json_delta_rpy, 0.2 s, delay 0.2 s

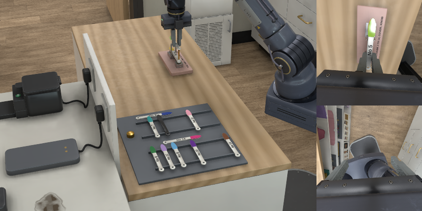R 251 -170 281, 0 0 -100, -31 -95 0, 110. L 565 204 105, 0 0 -100, -55 -84 0, 11. Base. Camera -667 1672 1000, 57 -63 -53, -75 -66 -2

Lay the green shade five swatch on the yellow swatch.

{"left": {"position": {"x": 0.7, "y": -0.1, "z": -4.2}, "rotation": {"roll": 0.0, "pitch": 0.0, "yaw": 0.3}, "grip": 0.07}}
